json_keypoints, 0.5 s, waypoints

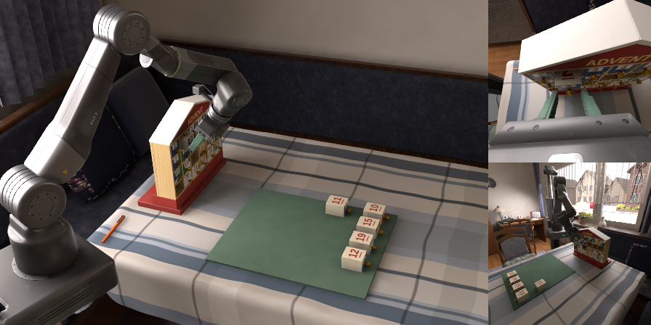R 597 34 216, -19 55 -81, 94 34 0, 45. Base. Camera -463 -1225 1134, 60 61 -52, 69 -72 -5
{"arm": {"points": [620.0, -32.1, 313.9, 566.3, 22.6, 216.1, 627.0, 44.6, 216.3]}, "base": [0.0, 0.0, 0.000]}

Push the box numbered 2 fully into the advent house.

{"arm": {"points": [620.7, -32.1, 313.6, 570.4, 23.9, 215.9, 623.5, 43.3, 216.0]}, "base": [-0.2, 0.0, 0.000]}
